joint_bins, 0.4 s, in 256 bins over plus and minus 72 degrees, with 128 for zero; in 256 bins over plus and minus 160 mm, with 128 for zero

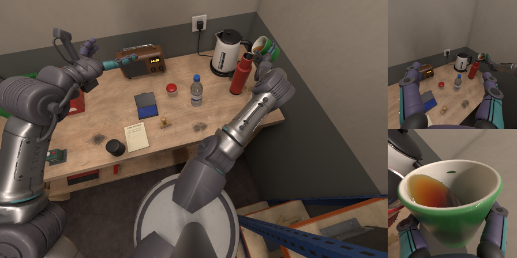R joints 36 116 77 69 -31 33 30, 48 -753 1124, 26 -96 -14, -47 -25 85, 70, tips 0 -40 95, 8 41 97, -8 40 97. L joints 118 -8 113 62 111 43 -93, 305 -219 1400, 14 -96 -25, -99 -14 0, 83, tips 0 50 96, 8 -49 97, -8 -49 96. Torso joints 430. Camera 10 -53 1646, 21 -36 -91, -86 -50 0

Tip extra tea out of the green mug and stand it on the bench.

129 128 128 128 128 128 129 169 128 128 128 128 128 128 128 128 128 128 128 128 128 128 128 128 255 128 128 128 128 128 128 128 128 128 128
